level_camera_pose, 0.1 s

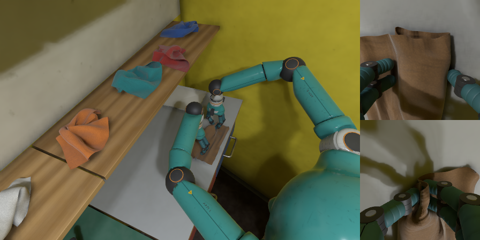R 120 821 761, 0 100 -1, 85 -1 -53, 1, tips 0 -8 146, 12 10 147, -12 11 148. L 16 821 624, 1 100 0, -78 1 63, 65, tips 0 43 146, 12 -40 147, -12 -38 147. Base. Camera 1659, -5 71 70, 100 7 0
R530705440500600499585499447001t500500500i500500500m500500500 L504705406501600500422501563065t500500500i500500500m500500500 B500500500

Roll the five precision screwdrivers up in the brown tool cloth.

R530706441500600499585499447000t500512495i500491496m500489496 L504705406501600500422501563057t500496500i500505500m500505500
